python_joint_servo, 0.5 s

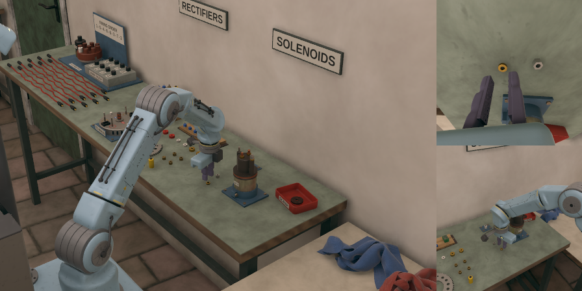R joints -18 45 6 83 -22 62 81, 611 216 37, -1 0 -100, 95 31 -1, 22. Torso joints 487. Camera -399 -1164 1080, 53 70 -48, 79 -61 -1
arm.servo_j([-0.306, 0.787, 0.112, 1.448, -0.391, 1.075, 1.418])
arm.gripper.move(0.022)
torso.move(0.487)

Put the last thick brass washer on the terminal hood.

arm.servo_j([-0.309, 0.807, 0.109, 1.459, -0.381, 1.037, 1.432])
